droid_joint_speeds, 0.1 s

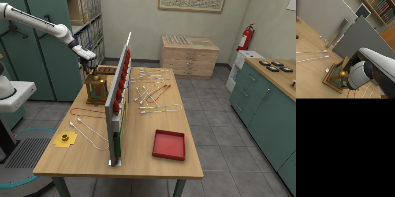R joints -15 5 109 -35 38 22, 644 113 194, 1 -9 -100, 100 -1 1, 10, tips 21 44 176, 22 87 178, 10 63 90, -14 59 80, -31 59 73. Torso joints 471. Base. Camera 993 -990 753, 5 82 -57, 100 -2 6

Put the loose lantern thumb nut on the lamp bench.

[0.00, 0.00, 0.00, 0.00, 0.00, 0.00, 1.00, 0.000, 0.000, 0.000, 0.000, 0.000, 0.000, 0.000, 0.000, 0.000, 0.000, 0.000, 0.000, 0.000, 0.000, 0.000, 0.000, 0.000, 0.000, 0.00]
